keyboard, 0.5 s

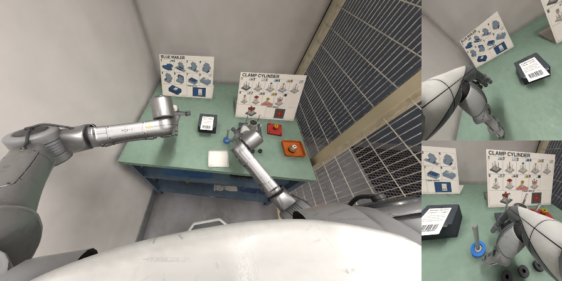R 137 676 514, -44 87 24, 51 2 86, 34, tips 13 16 134, 16 85 136, 7 47 80, -11 43 71. L -173 546 495, 0 100 0, 16 0 -99, 104, tips 9 10 133, 25 -112 135, 6 -113 135, -11 -113 131. Base. Camera 755, 0 82 58, 100 0 0

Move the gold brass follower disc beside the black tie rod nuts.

R> d90 r11 s20 e5 x1 thumb 0 -2 1 index 0 3 0 middle 0 0 1 ring 0 1 2
